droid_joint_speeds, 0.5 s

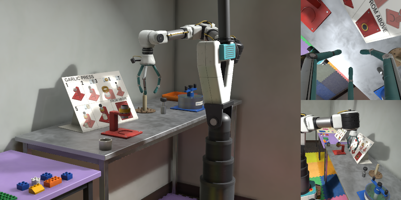R joints 114 50 -104 126 102 -84 145, 493 -170 172, 0 1 -100, 31 -95 -1, 68, tips 0 -40 200, 35 20 199, -35 20 199. Torso joints 322. Base. Camera -744 1829 551, 51 -84 -18, -85 -52 1

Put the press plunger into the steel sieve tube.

[0.00, 0.41, -0.04, -0.19, -0.08, -0.13, 0.10, 0.61, 0.000, 0.000, 0.000, 0.000, 0.000, 0.000, 0.000, 0.000, 0.000, 0.000, 0.000, 0.000, 0.000]
